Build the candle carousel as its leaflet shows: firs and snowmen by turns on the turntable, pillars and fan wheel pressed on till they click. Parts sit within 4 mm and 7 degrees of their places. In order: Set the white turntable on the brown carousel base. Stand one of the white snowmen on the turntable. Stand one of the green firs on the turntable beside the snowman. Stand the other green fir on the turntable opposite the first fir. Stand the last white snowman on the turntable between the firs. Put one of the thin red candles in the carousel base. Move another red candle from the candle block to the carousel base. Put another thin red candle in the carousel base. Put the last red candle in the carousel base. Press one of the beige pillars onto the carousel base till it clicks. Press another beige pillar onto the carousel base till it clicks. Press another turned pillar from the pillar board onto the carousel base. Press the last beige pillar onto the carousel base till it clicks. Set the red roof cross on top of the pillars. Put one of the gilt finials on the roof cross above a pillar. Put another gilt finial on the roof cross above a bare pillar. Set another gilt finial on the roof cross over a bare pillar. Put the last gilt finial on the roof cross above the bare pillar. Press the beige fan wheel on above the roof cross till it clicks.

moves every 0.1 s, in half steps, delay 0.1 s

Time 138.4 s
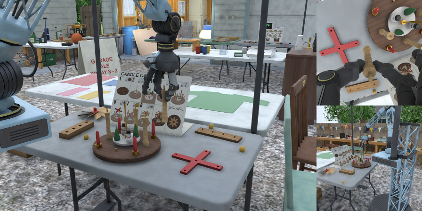C517 R500575537497600506436494577010t500481675i530595677m500515677r470594677e443438462

R391490462500480503500e423458478
R390496467499480501500e422462488
R388502468500480503500
R390514472500478503500
R392526479500478503500
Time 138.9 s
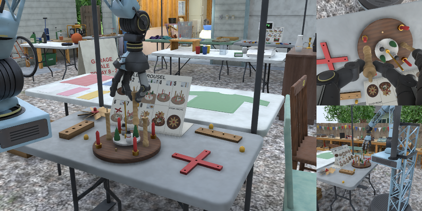C517 R474575529496600505424494565010t500481675i530595677m500515677r470594677e425429459

R405548494500480503500
R424572506500482503500e544518505
R453582519500486503500e596540499
R483580528499492501500e618554502
R498562528500496500500e598550511
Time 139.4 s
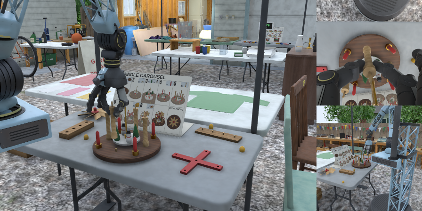C517 R455593530494600503415493552010t500481675i530595677m500515677r470594677e434433461

R505544524
R505524513
hold
hold
hold
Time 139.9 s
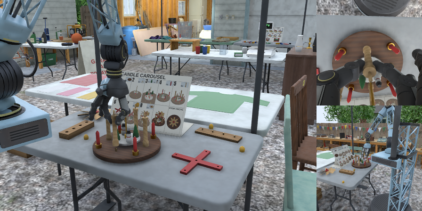C517 R456599534494600503415493552010t500481675i530595677m500515677r470594677e443438464

hold
R501508501
R500516503
R500518503
R499512501
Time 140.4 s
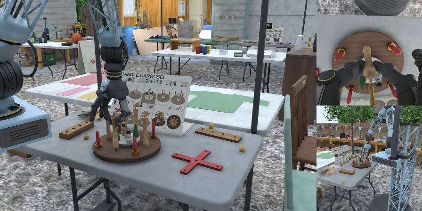C517 R456602534494600503415493552010t500481675i530595677m500515677r470594677e444439466

R499508499
R500508500
R500510500
R500512500
R501514499
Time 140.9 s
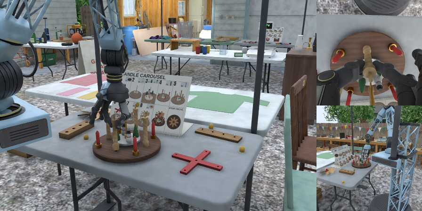C517 R456604534494600503415493552010t500481675i530595677m500515677r470594677e446440467

R500516500
R500516500
R500514500
hold
hold
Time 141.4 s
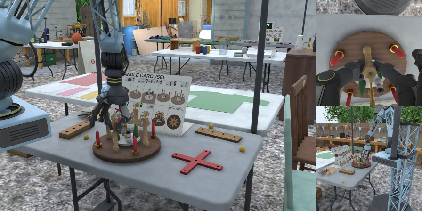C517 R456607534494600504415493552010t500482674i530595677m500515676r470594677e448441469

R500506500
R500498500
R500494500
R500490500
hold
R500492500
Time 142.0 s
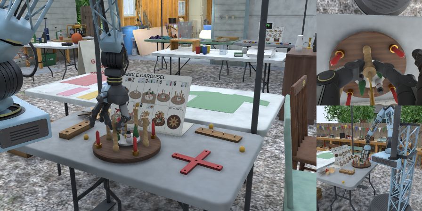C517 R456606534494600504415493551010t500481675i530595677m500515677r470594677e447441468

hold
hold
R499498499t500513495m500479491
R499502499t500500499m500499500
R500500500t500499500m500501500
hold
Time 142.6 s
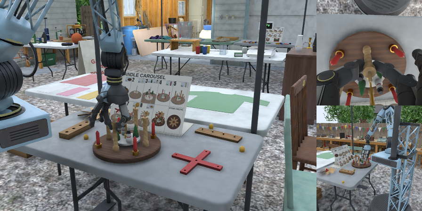C517 R456606534494600503415493551014t500479675i530595677m500516678r470594677e447441468

Rt500500499
Rm500500499
Rt500496500i500502499m500504500r500502499
R500498500t500490501i500516491m500512500r500515492
Rt500486501i500519489m500515501r500520489
R500496500t500486501i500519488m500514501r500520488
R500486500t500487500i500515489m500512500r500515489
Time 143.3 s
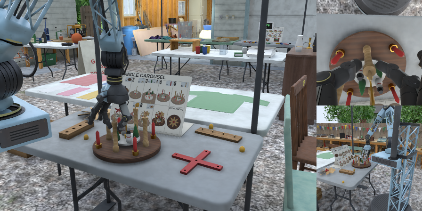C517 R456606534494600503415493552037t500468675i530610668m500529678r470610668e447441468

R500474500t500492500i500511491r500511491
R500454500t500496500i500507494m500504500
R501438499i500504497r500504496
R503422497r500502498
R510414495499504501500
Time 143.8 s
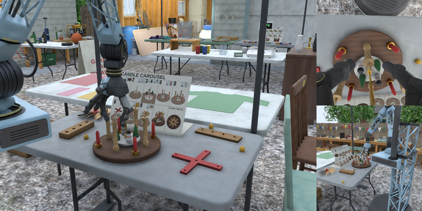C517 R456595534495600503415494552056t500459676i530624657m500538678r470623658e436434461

R536422487499516501500e443476461
R567436477500530500500r500501500e460486466
R591460469499540499500e488498478
R600482467499542499500
R603504467497542500500
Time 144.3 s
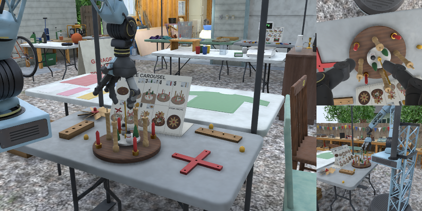C517 R470578528496600504428495569056t500459676i530624657m500538678r470625656e428431454

R605518468497540497500
R602530474497538497500
R600538477497534497500i500500499
R598548479497532497500
R595556482497528497500i500501499
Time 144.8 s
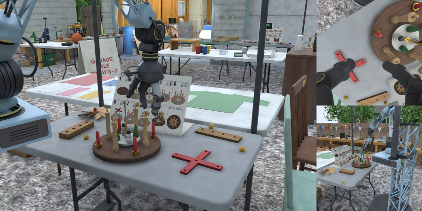C517 R494583522497600504453496588056t500459676i530624658m500538678r470625657e440438454

R590562488497524497500
R587568490498520496500e574556511
R582574494498518496500e574562511
R576580497500516497500
R571584500500512497500
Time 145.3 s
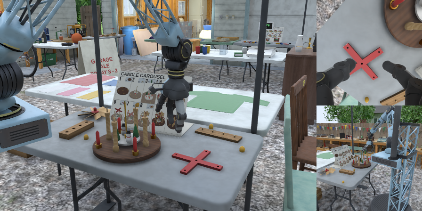C517 R520602518498600502474497597056t500459676i530625657m500538678r470625657e464456456

R565584503498508496500
R557578506
R546568506500502497500
R533550506
R521534503
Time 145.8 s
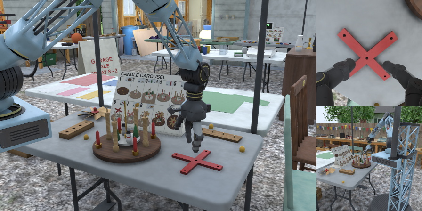C517 R535621519499600502480498598056t500459676i530625657m500538678r470625657e478472461

R510518504
hold
hold
hold
R501508499500502500500t500501500m500499500
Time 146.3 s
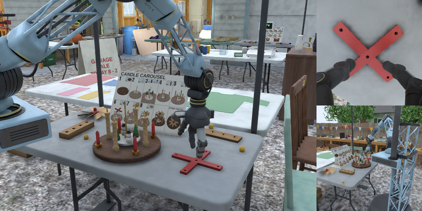C517 R537624520500600502480498598056t500459676i530625657m500538678r470625657e479473462

R503518497t500505500m500495500
R503530497
R500534497499500499500t500505500m500495500
R499532499t500505500m500495500
R500524500t500505500m500495500
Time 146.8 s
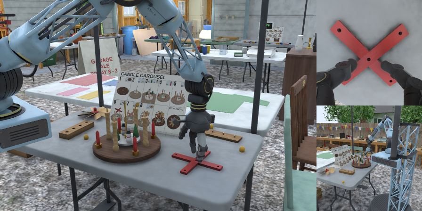C517 R537631519500600502481498598046t500464676i530625657m500533678r470625657e482477463

R500512500t500505500m500495500
R500504500t500505500m500495500
Rt500505500m500495500
Rt500504500m500495500
Rt500505500m500495500
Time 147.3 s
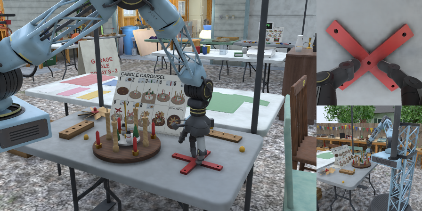C517 R537633519500600502481498598032t500471676i530625657m500527679r470625657e482478464

Rt500505500m500499500
Rt500505500
Rt500505500
Rt500505500
Rt500505500
Rt500501500m500496499
R499500501t500511496i500496503m500481494r500498502
R499488501t500521491i500493506m500465485r500494505e498498490
R499472501t500529486i500493506m500455477r500491507
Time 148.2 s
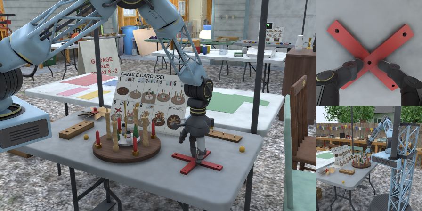C517 R537633519500600501481499598028t500476676i530622659m500528679r470624658e482478464

R497448500i500492506r500492506
R493428505i500492506r500492506
R483410509i500492506r500492505
R474400511499498501500i500492505r500492505
R461396519i500492505r500492505
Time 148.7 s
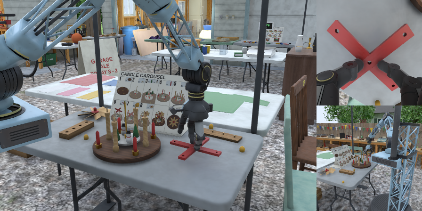C517 R534613520500600501480499598028t500476676i530610669m500528679r470609669e473465461

R453400525500496503500i500492505r500492505e444438493
R443406529500496503500i500492505r500492505e442440495
R436414531500496500500i500493504r500492504e439440501
R427420539500494500500e437442507
R421426539500494503500
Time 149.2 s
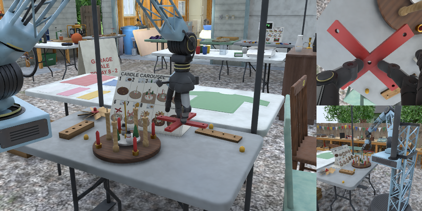C517 R518589528501600501476499597028t500476676i530599675m500528679r470597675e456448461

R417434540500494503500r500497501
R413442542500494503500
R409448546500494503500
R407456545500494503500
R404464548499492501500
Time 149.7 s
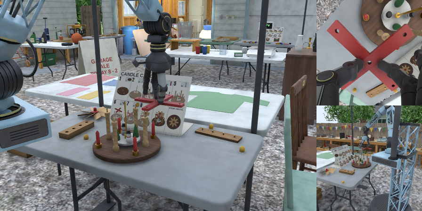C517 R495574539500600501471499596028t500476676i530598675m500528679r470595676e439436466

R402470548499492501500
R400480550501492501500e453476519
R403492547501494501500e464484519
R415510542500494503500
R432522536500494503500
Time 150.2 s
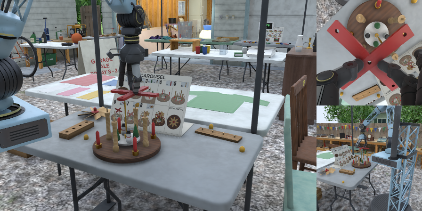C517 R472570551500600501465499594028t500476676i530598675m500528679r470595676e428430471

R458530522
R479528508
R493516502
R499506501
hold
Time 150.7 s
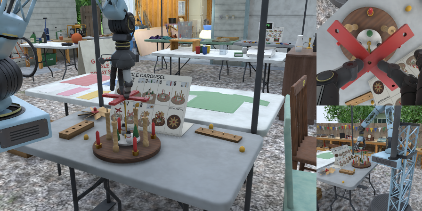C517 R465576555499600501463499593028t500476676i530598675m500528679r470595676e429431475

hold
R499504499
R499508499
R499512499500498497500
R500512500
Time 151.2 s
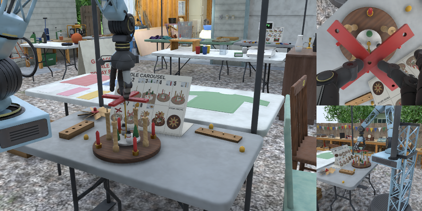C517 R464578555500600501463499593028t500476676i530598675m500528679r470595676e430431476

R500508500500500500500
R501508499
R501512499
R499516501
R499522501
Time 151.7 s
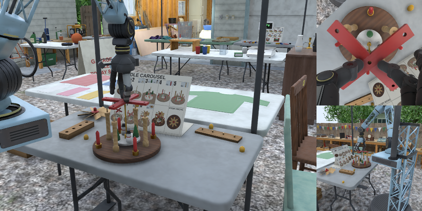C517 R464581555500600501463499593028t500476676i530598675m500528679r470595676e432432477

R500526500
R500526500
R500522500
R499516499
R499512499
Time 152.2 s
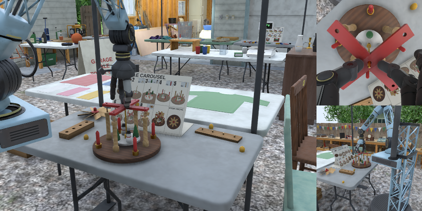C517 R464587555500600501463499593028t500476676i530598675m500528679r470595676e436435479

R500510500
R500510500
R500512500
R500514500
R500514500
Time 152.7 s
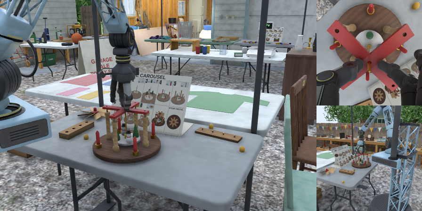C517 R464591555500600501463499593028t500476676i530598675m500528679r470595676e439436481

R499514499
R499516499
R500514500
R501508501
R500502500
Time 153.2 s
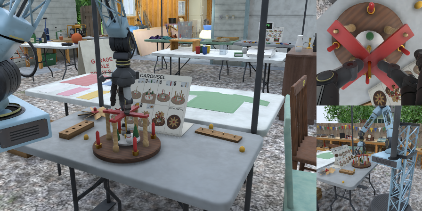C517 R464594555500600501463499593028t500476676i530598675m500528679r470595676e440438482

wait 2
Rt500525488i500502499m500459480r500503499
R500498500t500510495i500512493m500477491r500514493
Rt500493499i500516490m500499498r500521488
R500498500t500487500i500522485m500508499r500516490
R500498500t500486500i500515489m500510500r500516489
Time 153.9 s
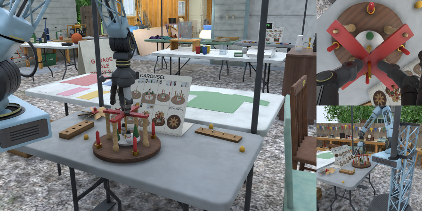C517 R464594555500600501463499593030t500473675i530611668m500526678r470611668e441438482

Rt500490500i500510491r500512490
Rt500496500m500503500
Ri500504496
R500498500
R500494500i500505496
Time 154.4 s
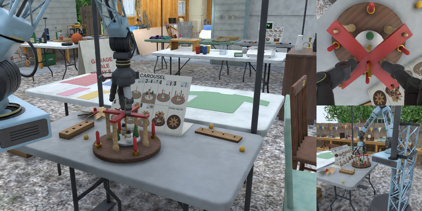C517 R464594555500600501463499593050t500462676i530620661m500535678r470624657e440437482

R500486500i500505496
R500474500
R500456500i500501499e475484477
R497438500i500501499e461476472
R486428506500508500500e444470478
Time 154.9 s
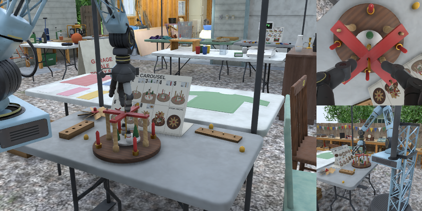C517 R464587555500600501463499593050t500462676i530624658m500535678r470625657e434434478

R470430515500516500500e435468492
R442464528499530501500e447476517
R421504539499540501500e468488541
R415534542499542501500e487500553
R422544537499540501500e497506554
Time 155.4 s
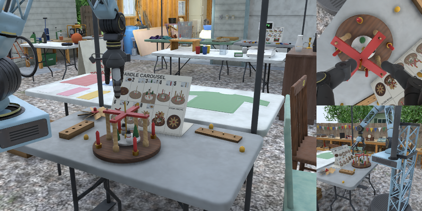C517 R451578561500600501486499599050t500462676i530623658m500535678r470625656e423429484

R429546533500536500500e511514550
R435550530500534500500e515516552
R438552530500532500500e512516557
R440554530500530500500e510518563
R442556528500528500500e520526561
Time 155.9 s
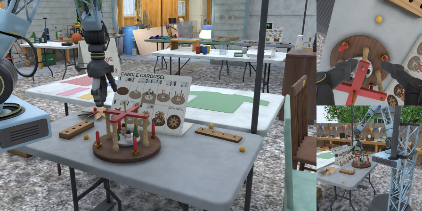C517 R433591570500600500518500598050t500462676i530623658m500535678r470625656e425433499

R443562527500528500500e534536561
R443570527501530501500e543546569
R446576526503528500500e544552573
R451578523501524499500e532552578
R460576517500518500500
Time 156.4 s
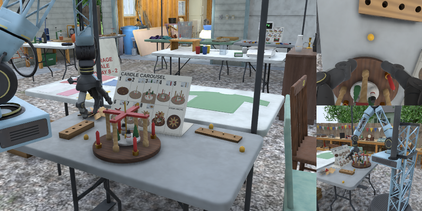C517 R419609577500600500543500590050t500462676i530623658m500535678r470625656e435445518

R469572513501514501500
R482562508503510500500
R492546503
R497528500
hold
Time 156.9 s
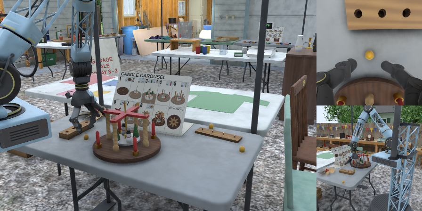C517 R413624579500600500551500586050t500462676i530623658m500535678r470625656e433452532

R500502500500500500500
hold
hold
R500508500t500502500m500498500
R499518501t500506500m500494500
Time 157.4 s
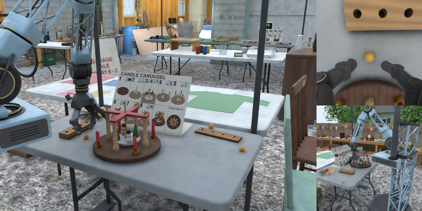C517 R413626580500600500551500586050t500462676i530623658m500535678r470625656e433453534

R500532503t500509500m500491500
R499538501t500511500m500489500e494524536
R500534500t500512500m500489500e496522531
R500524500t500508500i500501499m500493500e493514523
R501512499t500503499m500495499r500498502e493506513
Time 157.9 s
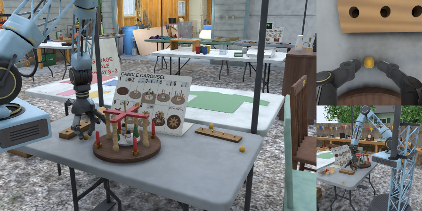C517 R413634580500600500551500586027t500473676i530623658m500523678r470625656e433458540

Rt500500501m500500501r500500501e495502506
Rt500503499i500501499m500495498r500499501
Rt500507498i500498502m500490497r500494505
Rt500510497i500493505m500486495r500493506
R500502500i500491507r500492506
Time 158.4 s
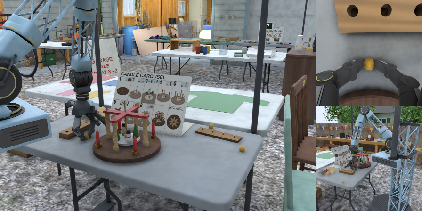C517 R413635580500600500551500586019t500477675i530622660m500520677r470622659e432459542

Ri500492506r500492506
Ri500496503r500492506
Ri500499501r500492505
R500500500r500492505
R500490500r500492505
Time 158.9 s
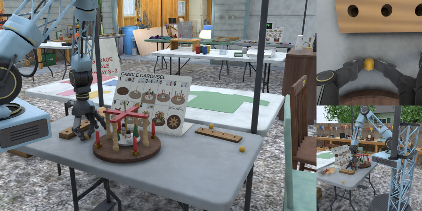C517 R413635580500600500551501586018t500478675i530609670m500519677r470609669e432459542

R503474500i500499500r500492505
R508452497r500492504e513470453
R515434492i500498501r500494503e514460434
R526418486i500495503r500496502e497444421
R536408481500500500500i500494503r500496502e475434415
